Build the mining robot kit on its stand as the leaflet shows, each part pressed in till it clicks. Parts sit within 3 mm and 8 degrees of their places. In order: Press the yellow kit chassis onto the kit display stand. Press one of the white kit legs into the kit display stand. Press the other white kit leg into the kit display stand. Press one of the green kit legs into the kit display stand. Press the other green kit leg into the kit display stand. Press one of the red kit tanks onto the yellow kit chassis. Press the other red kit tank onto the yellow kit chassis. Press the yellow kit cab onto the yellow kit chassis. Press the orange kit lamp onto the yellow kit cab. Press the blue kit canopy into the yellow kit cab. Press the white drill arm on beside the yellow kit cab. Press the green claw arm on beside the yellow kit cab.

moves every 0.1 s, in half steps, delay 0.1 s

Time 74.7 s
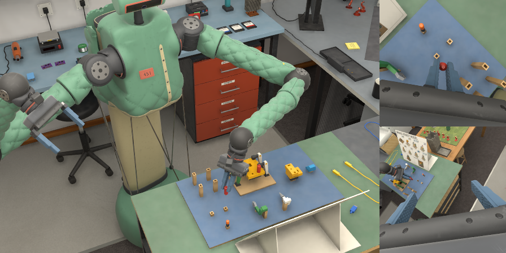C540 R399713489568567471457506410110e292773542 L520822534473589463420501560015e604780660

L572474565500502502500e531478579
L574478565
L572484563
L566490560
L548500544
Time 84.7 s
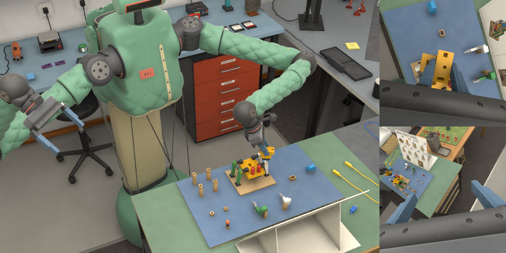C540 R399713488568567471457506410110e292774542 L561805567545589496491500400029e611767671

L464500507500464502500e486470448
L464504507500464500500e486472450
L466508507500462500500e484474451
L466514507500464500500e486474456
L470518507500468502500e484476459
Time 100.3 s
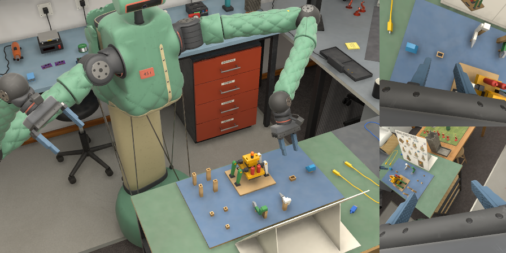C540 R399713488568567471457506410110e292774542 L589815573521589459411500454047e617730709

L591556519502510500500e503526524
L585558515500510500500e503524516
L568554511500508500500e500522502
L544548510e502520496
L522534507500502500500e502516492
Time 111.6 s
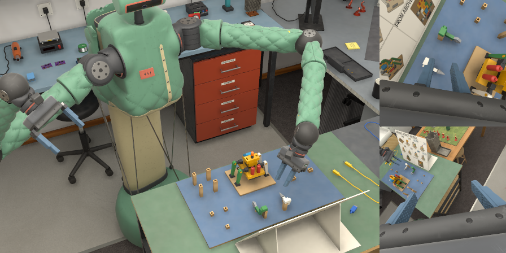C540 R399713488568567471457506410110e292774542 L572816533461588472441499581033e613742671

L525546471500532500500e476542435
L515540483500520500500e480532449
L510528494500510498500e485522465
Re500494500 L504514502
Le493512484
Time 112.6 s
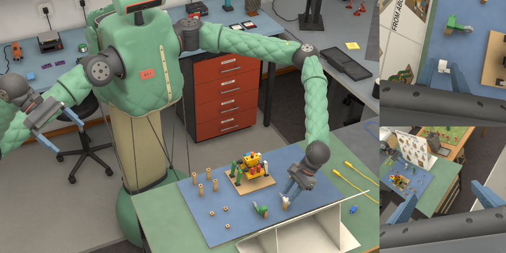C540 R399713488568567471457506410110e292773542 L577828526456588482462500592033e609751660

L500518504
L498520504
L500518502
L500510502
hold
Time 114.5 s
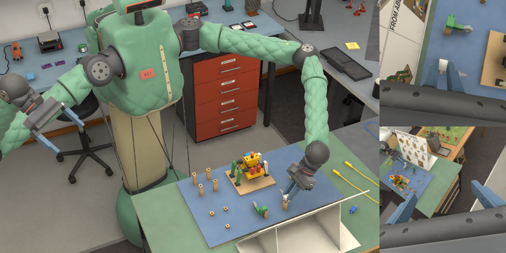C540 R399713488568567471457506410110e292774542 L577826526456588482462500592017e609751661

L478416545e511466530
Re502494498 L470414557e513460540
L465432569e514474548
L461434575e514476554
L457442582e512474552
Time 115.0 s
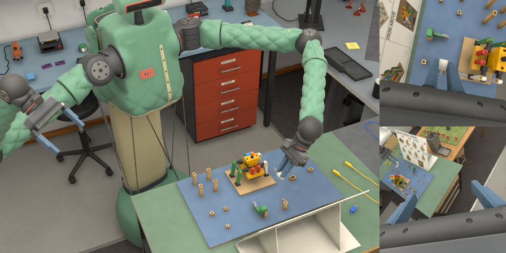C540 R399713489568567471457506410110e293775542 L569807540456588481461501592017e613740673

L453456588e512482560
L451468590e510488558
L451486592e508494556
L453502590e508502556
L463526571e505514538
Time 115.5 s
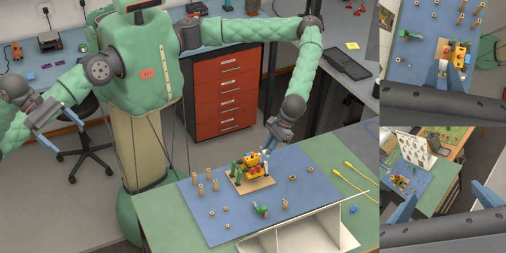C540 R399713489568567471457506410110e292774542 L557799562456588481461501592017e617734691

L474542549
L485544527
L496528512
L500512506
hold
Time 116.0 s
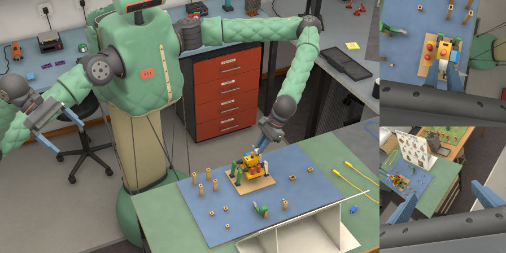C540 R399713488568567471457506410110e292774542 L552808570456588482462500592017e618738699

hold
hold
L500500502498500500500
L500504500
L500510502
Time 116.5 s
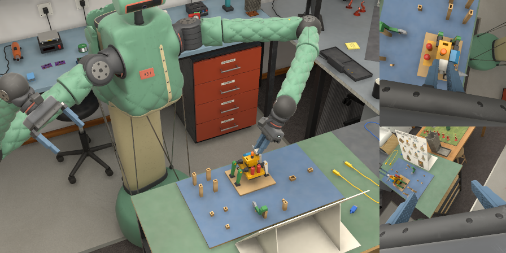C540 R399713488568567471457506410110e293774542 L552808570456588481462501592017e618738699

L500514502
L500516504
L500516504
hold
hold
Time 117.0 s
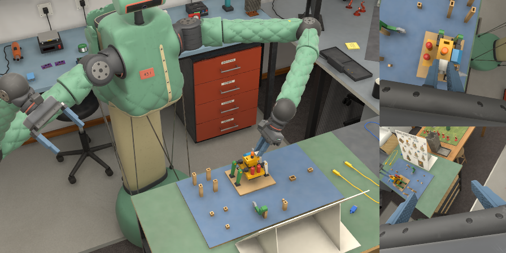C540 R399713488568567471457506410110e292774542 L552812570455587481462501592017e618740699

L500508502500500498500
L500512502
L500516502
L500520502
L500520502
hold
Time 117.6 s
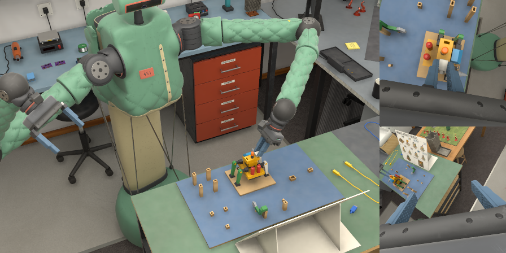C540 R399713489568567471457506410110e292774542 L552812570456587480462501592017e618741699

L500514502
L500504504
L500500504
L500496502e500494490
Le500494490
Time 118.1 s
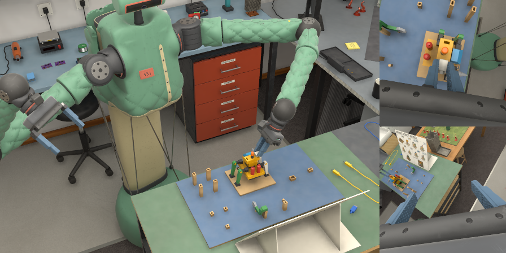C540 R399713488568567472457506410110e292774542 L552812570456588481462501592017e618741699

hold
L500496504
hold
L500496502500500500514
hold
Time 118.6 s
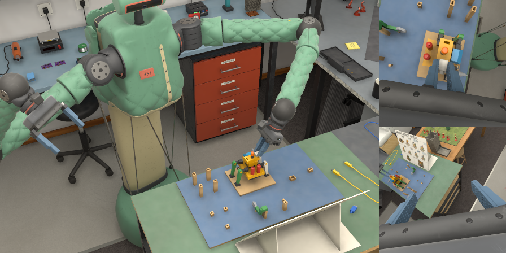C540 R399713488568567471457506410110e293774542 L552812570456588481462501592017e618740699

hold
hold
L500494504
L500482504
L502466498
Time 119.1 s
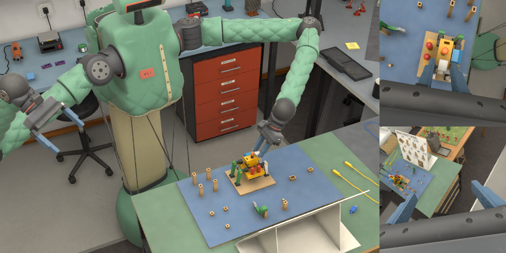C540 R399713488568567471457506410110e293774542 L552811570456588481462501592031e618739698

L501458472
L502462442
L501482418e489496412
L503502406e484504403
L504518402e480514397
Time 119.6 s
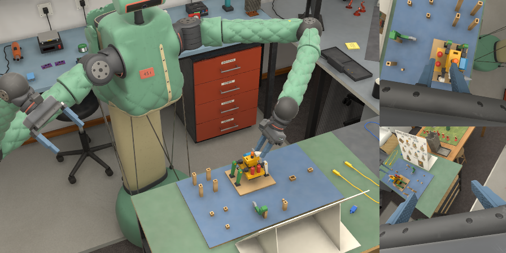C540 R399713488568567471457506410110e293774542 L553804560456588481462501592031e616737689

L504528404e476522397
L505534410e472520399
L503540414500500500500
L503544416
L503550418
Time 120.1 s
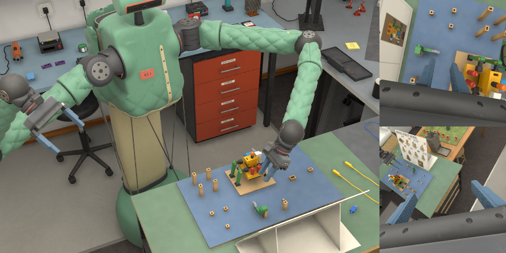C540 R399713488568567471457506410110e292774542 L554812534456588482462500593031e611741665

L503556430
L502556446
L501546468
L502530490
L502512500
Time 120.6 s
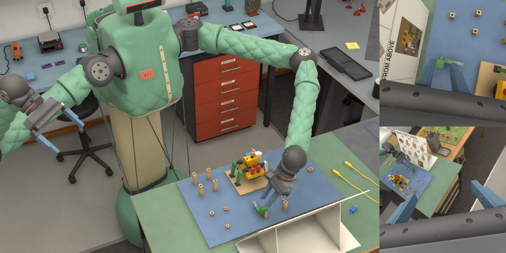C540 R399713488568567471457506410110e292774542 L554826517456588482462500593031e604750649

hold
L500498502
hold
L500500502
L500510504
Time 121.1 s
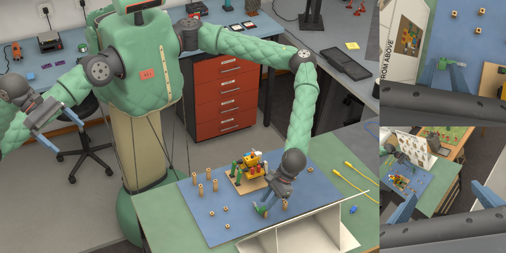C540 R399713489568567471457506410110e292774542 L554828516456588482462500592031e604751648

L500518506
L500522506e489514480
L502518502
L500510502
hold
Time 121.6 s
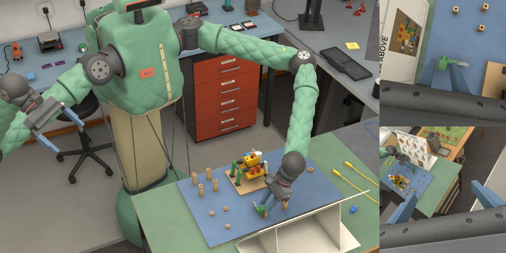C540 R399713488568567471457506410110e293775542 L555833517456588481462500592031e604753648

hold
L500496502500500500469
hold
hold
L500496504
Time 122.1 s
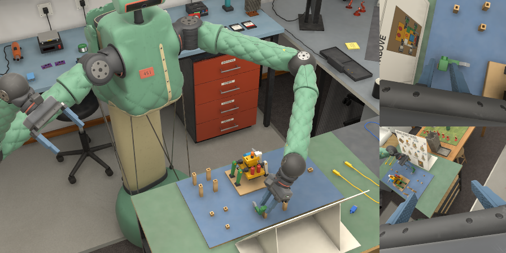C540 R399713488568567471457506410110e293774542 L554833517456588482462500592023e603753648

hold
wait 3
L500484502
L500470504
L500450508
L497436514
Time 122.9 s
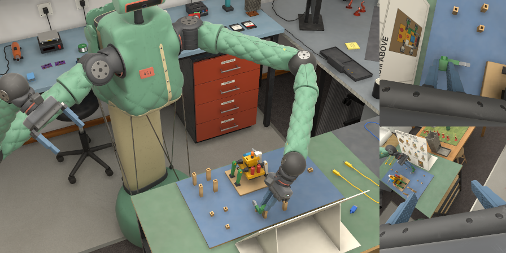C540 R399713488568567471457506410110e293774542 L554830517456588482462500592017e604751648

L493420530
L488416548
Re498494498 L484418563e517458539
L481426573
L479438581
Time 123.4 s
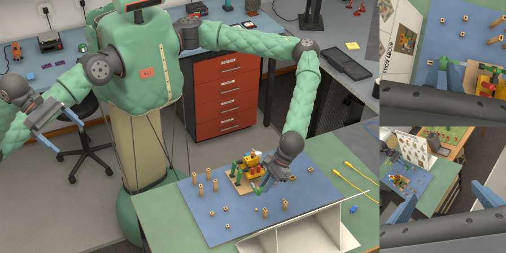C540 R399713489568567471457506410110e293774542 L552812526456588481462501592017e608741658

L475444589
L473456595e518476563
L474466599
L474484599
L474504597
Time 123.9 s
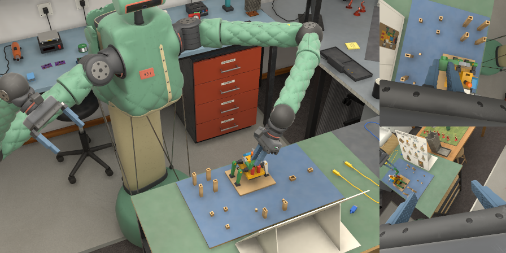C540 R399713489568567471457506410110e293774542 L545799548456588481462501592017e614733676

L477528579
L484544555e507518526
L493540528
L498528512
L498512504
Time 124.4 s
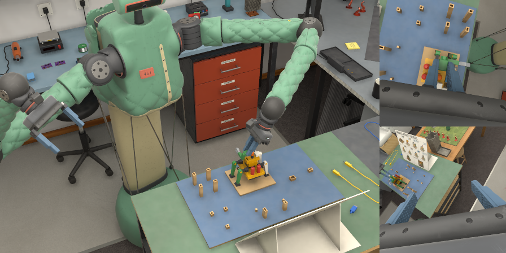C540 R399713489568567471457506410110e293774542 L540806565456588481462500592017e616736689

hold
L500496504
hold
hold
hold
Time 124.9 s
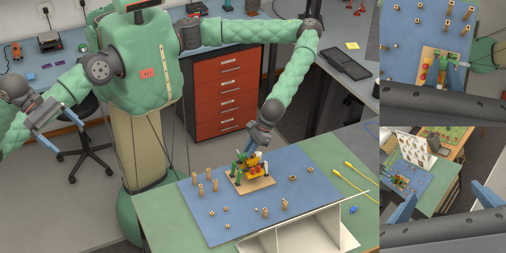C540 R399713489568567471457506410110e293774541 L540807565456588482462500592017e616736689

L500500502
L500504502
L500510504
L500516504
L500518504500498500500
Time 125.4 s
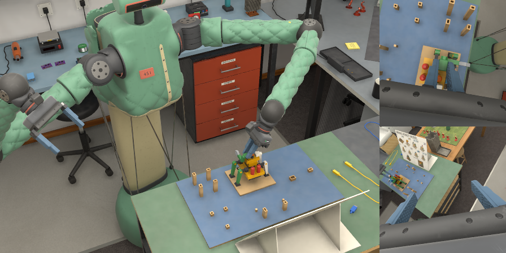C540 R399713488568567471457506410110e293774542 L540809565456588482462500592017e616737689

L500516502
hold
L500504504
hold
hold
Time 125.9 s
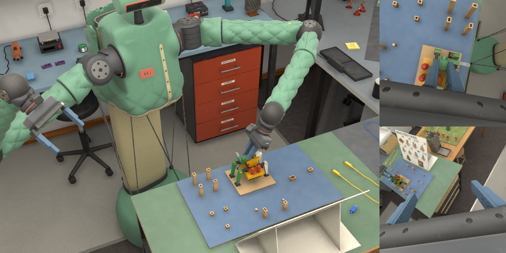C540 R399713489568567471457506410110e293774541 L540812565456588481461501592017e616739688

L500508504
L500512504
L500516504
L500520502
L500522502
hold
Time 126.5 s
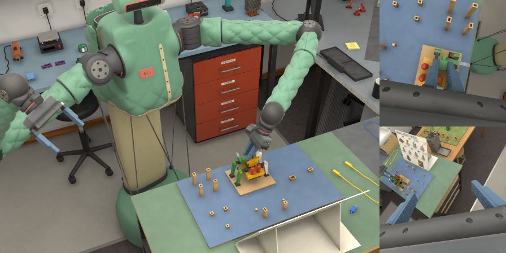C540 R399713489568567471457506410110e293774542 L540812565456588481461501592017e616739689

L500514502
L500506502
L500500502
L500496502
hold
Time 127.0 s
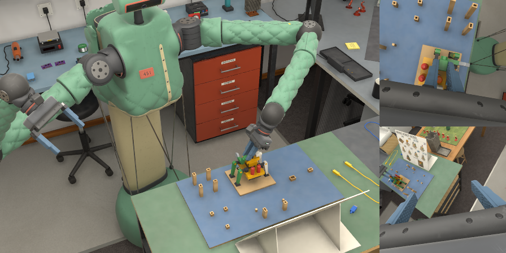C540 R399713488568567471457506410110e293774541 L540812565456588481461500592017e616739689

hold
hold
hold
L500496504500500500514
hold
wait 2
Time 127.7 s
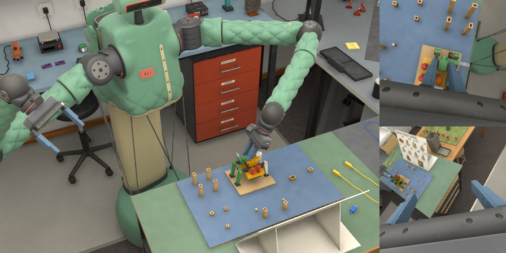C540 R399713488568567471457506410110e293774542 L540812565456588481461500592031e617739689

L500496502
L500484502e498490488
L502468504
L506444506
L512428508
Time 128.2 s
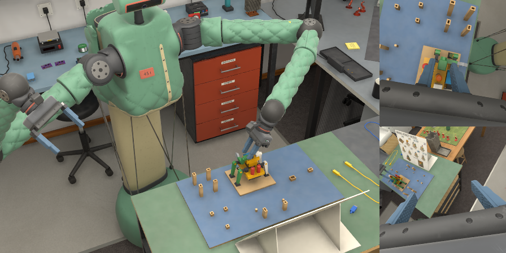C540 R399713488568567471457506410110e293774541 L540807565456588481461500592031e616737689

L522414511
L533416517e499470518
L541422521e499474522
L543432520e501482526
Re494490502 L539448519e501490518
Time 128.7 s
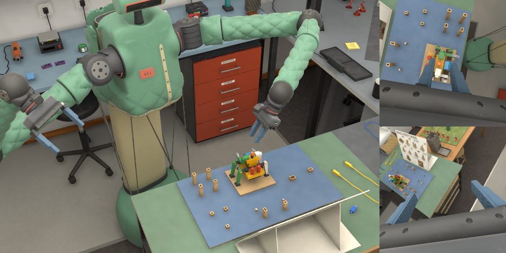C540 R399713489568567471457506410110e293774542 L549785569456588481461500592031e617729698

L528468513e500494510
L516482507
L506492504
hold
hold
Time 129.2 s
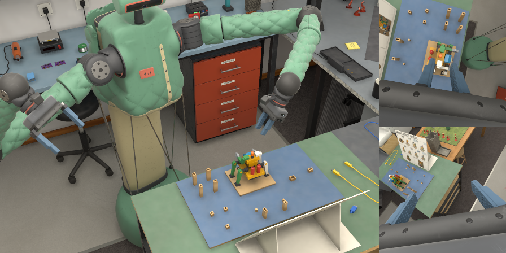C540 R399713488568567471457506410110e292774542 L553781570456588481461500592031e617728701

hold
hold
hold
hold
hold
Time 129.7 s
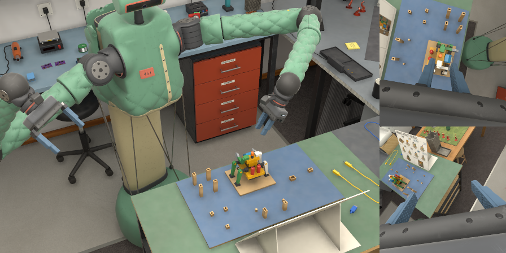C540 R399713489568567471457506410110e292774542 L553781570456588481461500592031e617728701

hold
hold
